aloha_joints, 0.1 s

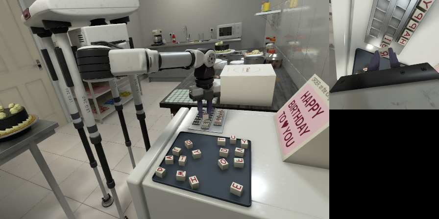R joints 42 101 -93 122 -82 82 -68, 627 132 74, -1 -1 -100, 55 84 -1, 25. Torso joints 648. Base. Camera 989 -406 409, -68 60 -42, 70 70 -12
[0.729, 1.762, -1.625, 2.123, -1.427, 1.436, -1.185, 0.23, 0.648, 0.000, 0.000, 0.000]

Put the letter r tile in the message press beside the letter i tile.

[0.650, 1.781, -1.650, 2.124, -1.423, 1.405, -0.732, 0.17, 0.648, 0.000, 0.000, 0.000]
